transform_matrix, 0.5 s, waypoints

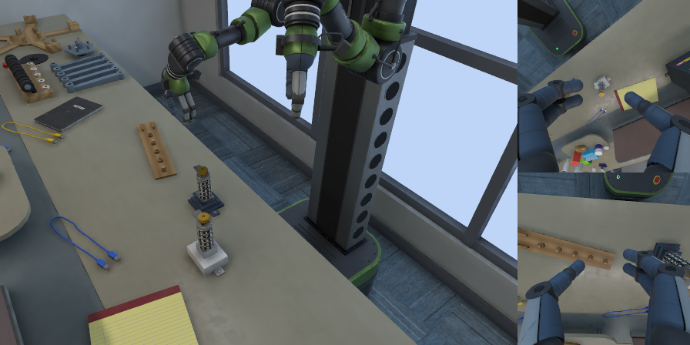R 449 -219 182, 0 1 -100, -15 99 1, 55, tips 0 -36 146, 12 35 147, -12 35 147. L 443 301 458, 0 0 -100, 64 77 0, 55, tips 0 37 134, 12 -35 135, -12 -36 135. Base. Camera 904 810 848, -46 -62 -63, -81 59 1
right matrix: -0.988 -0.152 -0.001 0.449 -0.152 0.988 0.007 -0.219 0.000 0.007 -1.000 0.182; gripper: 0.055; thumb: 0.000 -0.036 0.146; index: 0.012 0.035 0.147; middle: -0.012 0.035 0.147
left matrix: -0.771 0.636 0.000 0.443 0.636 0.771 -0.003 0.301 -0.001 -0.003 -1.000 0.458; gripper: 0.055; thumb: 0.000 0.037 0.134; index: 0.012 -0.035 0.135; middle: -0.012 -0.036 0.135
base: 0.000 0.000 0.000

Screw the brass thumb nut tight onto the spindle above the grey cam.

right matrix: -0.725 -0.689 -0.001 0.438 -0.689 0.725 -0.001 -0.260 0.001 0.000 -1.000 0.175; gripper: 0.054; index: 0.012 0.036 0.146
left matrix: -0.767 0.642 -0.004 0.443 0.642 0.767 0.002 0.302 0.004 -0.001 -1.000 0.458
base: 0.000 -0.001 0.000
